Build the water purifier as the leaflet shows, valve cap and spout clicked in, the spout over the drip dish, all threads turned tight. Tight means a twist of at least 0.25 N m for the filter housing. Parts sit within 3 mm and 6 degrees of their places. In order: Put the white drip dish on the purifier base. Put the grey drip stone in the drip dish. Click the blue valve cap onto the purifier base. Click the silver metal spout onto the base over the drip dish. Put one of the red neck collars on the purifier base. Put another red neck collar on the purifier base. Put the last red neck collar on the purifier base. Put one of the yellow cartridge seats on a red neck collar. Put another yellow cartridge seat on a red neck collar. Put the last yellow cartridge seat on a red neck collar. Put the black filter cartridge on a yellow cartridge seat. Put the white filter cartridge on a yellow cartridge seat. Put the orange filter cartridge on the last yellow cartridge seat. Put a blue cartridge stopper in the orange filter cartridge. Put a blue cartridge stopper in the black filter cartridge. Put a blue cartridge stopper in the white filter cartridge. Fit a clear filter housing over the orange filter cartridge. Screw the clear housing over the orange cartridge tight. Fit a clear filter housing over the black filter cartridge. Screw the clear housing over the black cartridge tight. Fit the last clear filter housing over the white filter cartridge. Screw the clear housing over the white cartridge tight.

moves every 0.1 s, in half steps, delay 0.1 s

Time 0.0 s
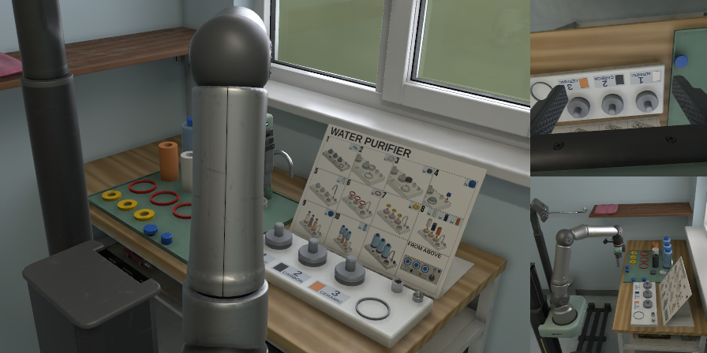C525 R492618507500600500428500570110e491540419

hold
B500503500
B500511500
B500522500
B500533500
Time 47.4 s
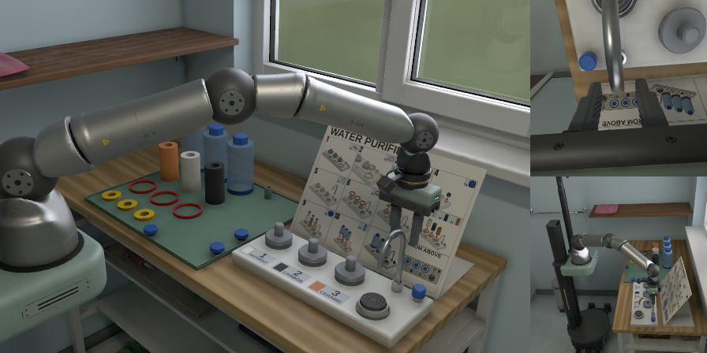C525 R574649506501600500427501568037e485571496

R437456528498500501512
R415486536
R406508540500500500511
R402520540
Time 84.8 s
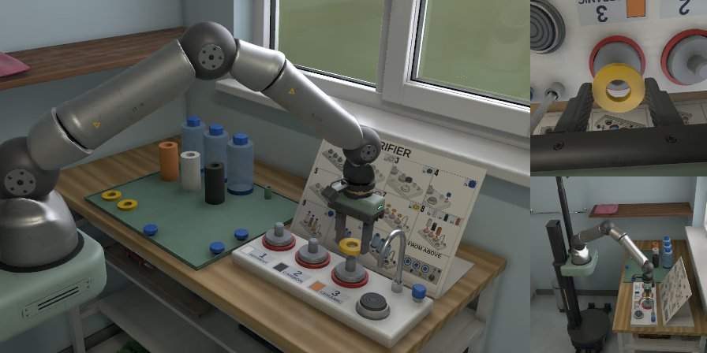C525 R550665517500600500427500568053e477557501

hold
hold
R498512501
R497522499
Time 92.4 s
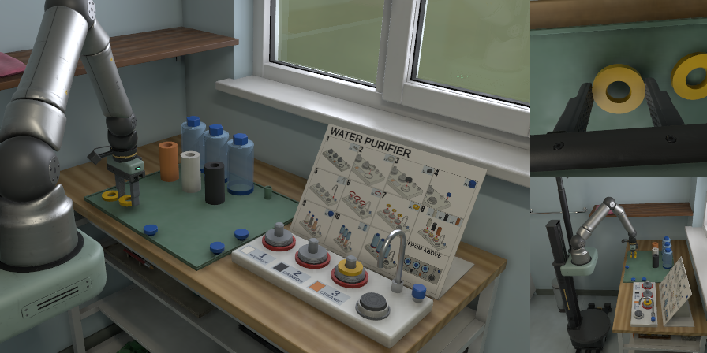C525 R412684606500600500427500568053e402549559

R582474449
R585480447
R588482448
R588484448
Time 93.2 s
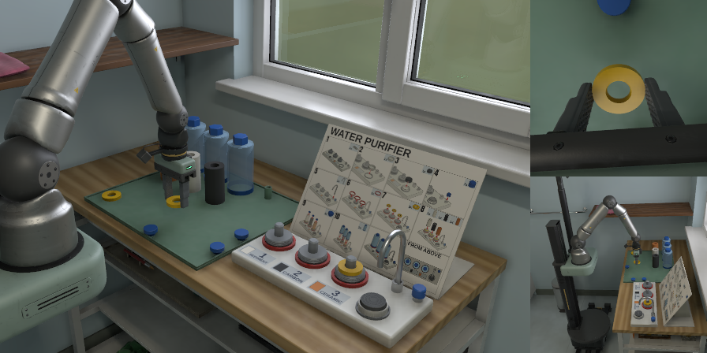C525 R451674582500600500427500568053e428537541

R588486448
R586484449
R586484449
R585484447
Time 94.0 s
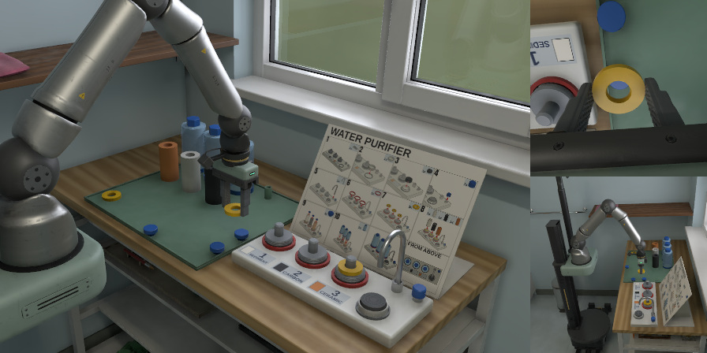C525 R488667561500600500427500568053e446536526

R585484447
R586486449
R586488449
R588490448
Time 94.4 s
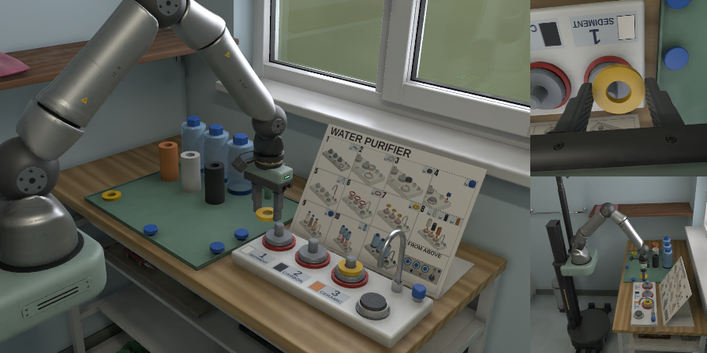C525 R507664549500600500427500568053e454539519

R585494447
R573502455
R560510464
R538516477
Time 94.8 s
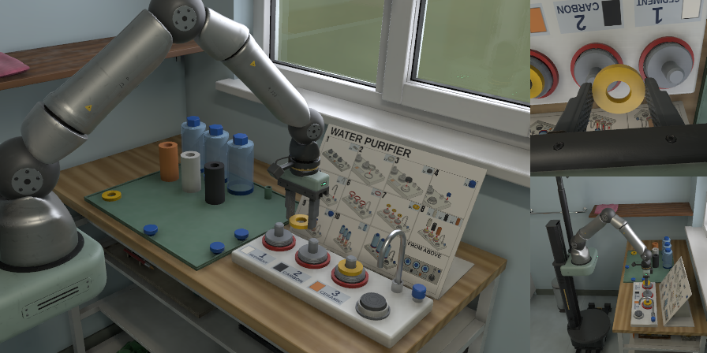C525 R526663538499600500427500568053e463544512

R518516488
R506510498
hold
hold
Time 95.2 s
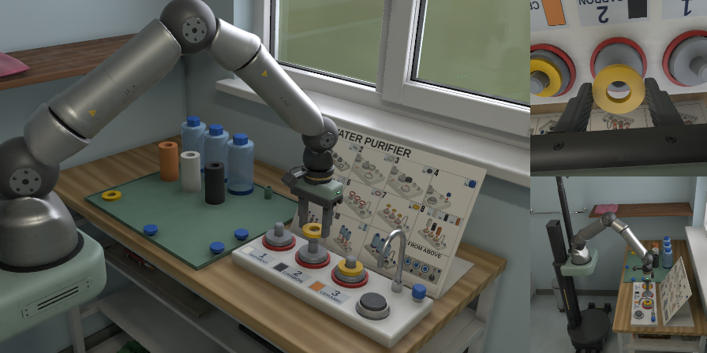C525 R531666535500600500427500568053e467548511

hold
R500510500
R500522500
R500530500
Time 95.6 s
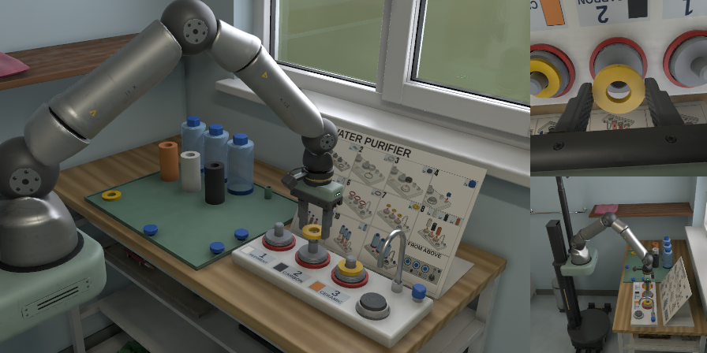C525 R531668535500600500427500568053e467548511

R500534500
R500534500
R500534500
R500528500
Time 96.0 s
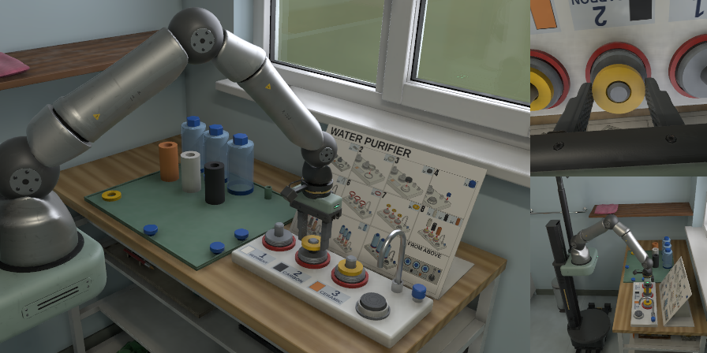C525 R531675535500600500427500568053e470552512

R500520500
R500510500
hold
hold
R500500500500500500513
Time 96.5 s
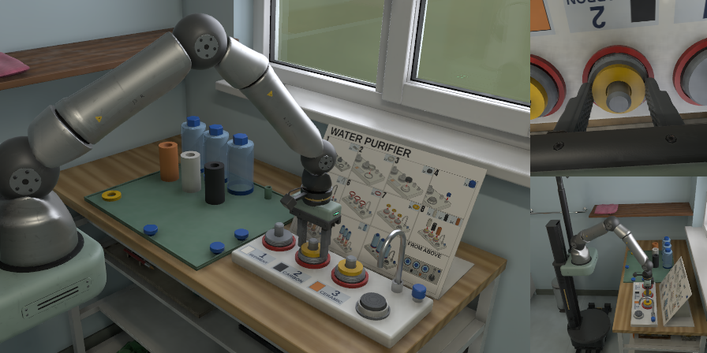C525 R531679535500600500427500568053e472555513

hold
hold
hold
R500492500
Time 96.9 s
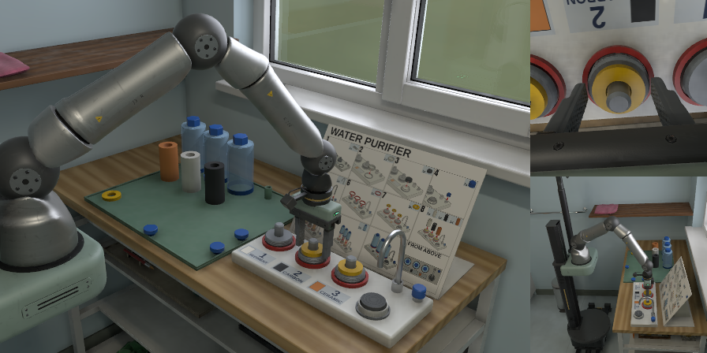C525 R531679535500600500427500568066e472555513

R500478500
R491458504
R471438510500498500500
R445436518500494500500
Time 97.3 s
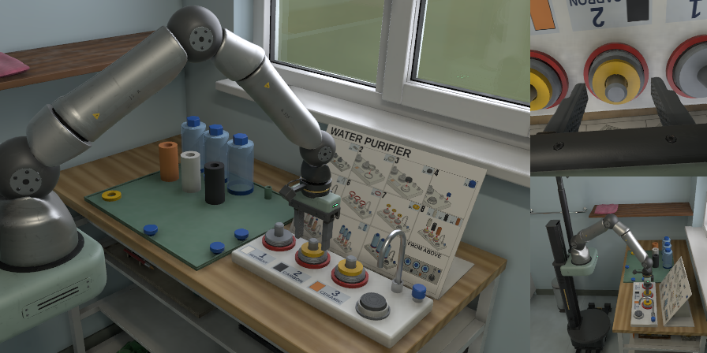C525 R528670536500600500427500568066e467548512

R421452527500492500500
R409472530500492500500
R402486533500490500500
R400496534500490500497
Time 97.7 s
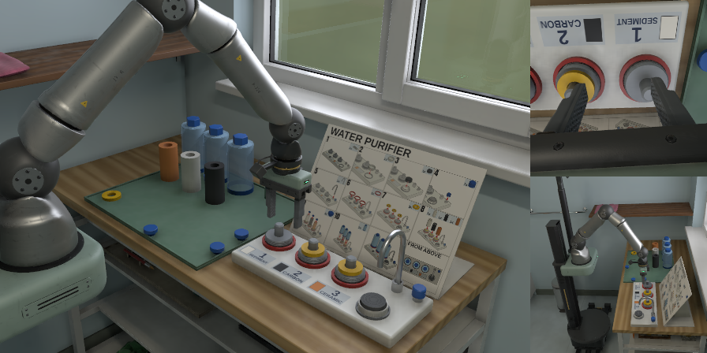C525 R512662541501600500423500564066e458539513

R402502533498490501500
R402506533499490503500
R400510534501490502500
R401512536500490500500
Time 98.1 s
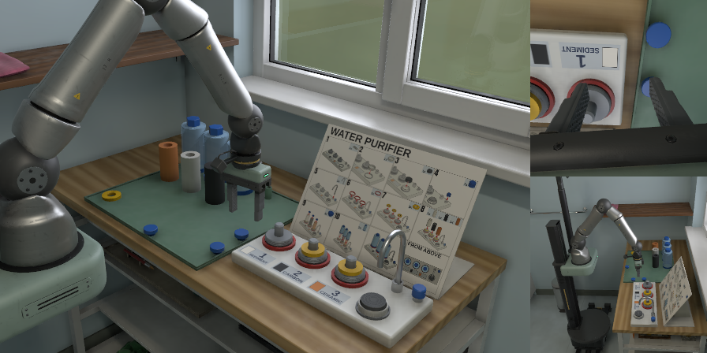C525 R489663549500600500418500557063e447532517

R402512537500490500500
R404512541500490500500
R405512545498490501500
R407512549498490501500
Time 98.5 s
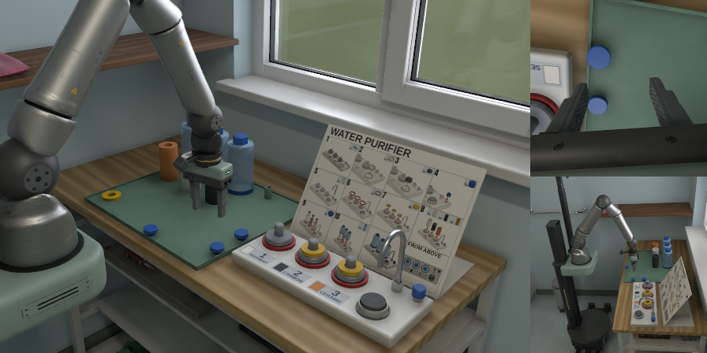C525 R465666558501600500413501550063e435529525

R409512552501490502500
R411512554501490502500
R414512558500490500500
R416514562500490500500
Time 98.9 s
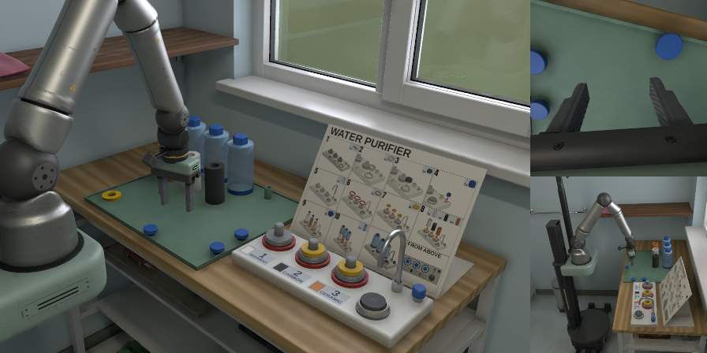C525 R447668568500600500410500544063e428529531

R418514565500490500500
R421514568500492500500
R424512573501490502500
R428512576501490502500
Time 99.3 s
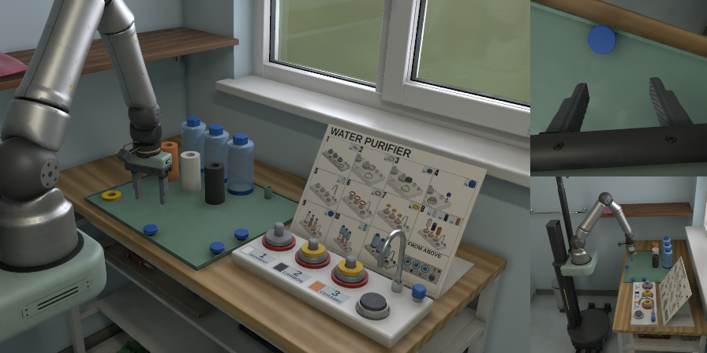C525 R429672583501600500407501537063e417533541

R431514576500490500500
R430514579500490500500
R431514580500490500500
R433516579501490502500
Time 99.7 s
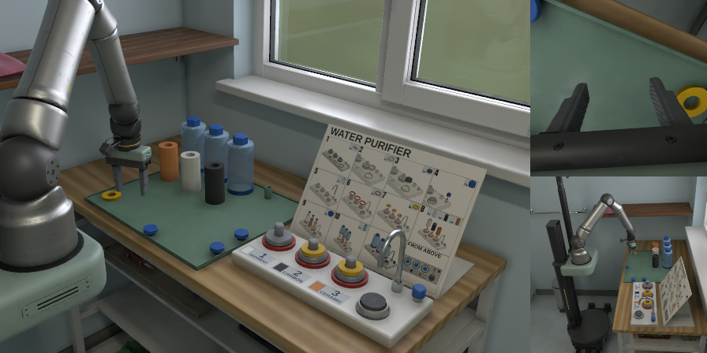C525 R413675600500600499405500530063e408539550

R432520578501490502500
R439524570500492500500
R447528560
R462528543502498499500
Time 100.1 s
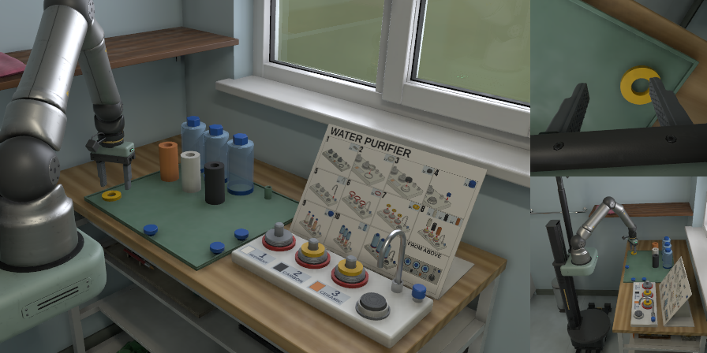C525 R398679617500600499403500524063e400549559

R481526522
R494518509
R499508503501500502500
R500500500
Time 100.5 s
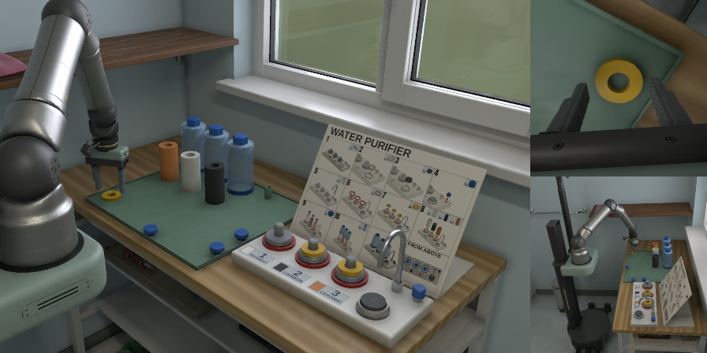C525 R394684621500600500403500523063e397556564

hold
hold
R500512500
R501522502
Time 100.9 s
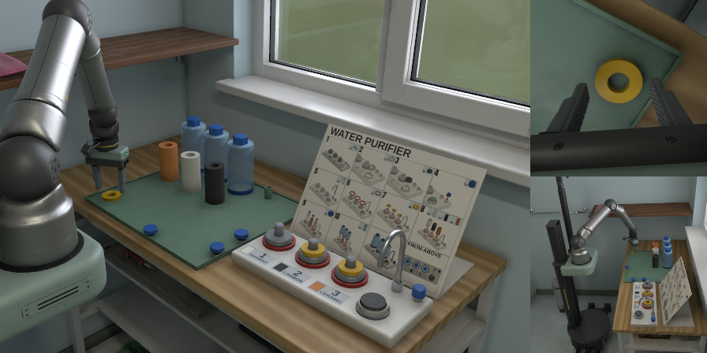C525 R394685621500600500403500523063e397556564

R501526502
R500522500
hold
hold
